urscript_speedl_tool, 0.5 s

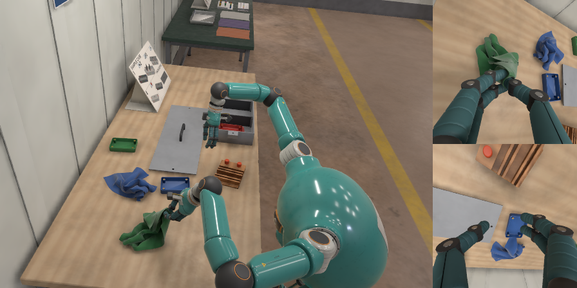R 37 902 1272, -13 98 -15, 30 -11 -95, 51, tips 0 -34 145, 12 33 147, -12 33 146. L -84 927 869, -55 79 28, -2 -34 94, 0, tips 0 3 145, 12 -5 147, -12 0 145. Base. Camera 1087, 5 58 81, 100 -8 0

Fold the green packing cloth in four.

speedl(in_tool([-0.008, 0.029, 0.006, -0.14, -0.15, -0.37]), a=5) # right
rq_move(153) # right
set_thumb([0.000, 0.000, 0.000]) # right
set_index([0.000, 0.000, 0.000]) # right
set_middle([0.000, 0.000, 0.000]) # right
speedl(in_tool([0.031, 0.026, -0.072, -0.06, -0.04, -0.61]), a=5) # left
rq_move(255) # left
set_thumb([0.000, 0.000, 0.000]) # left
set_index([0.000, 0.000, 0.000]) # left
set_middle([0.000, 0.000, 0.000]) # left
set_base([0.000, 0.000, 0.000])
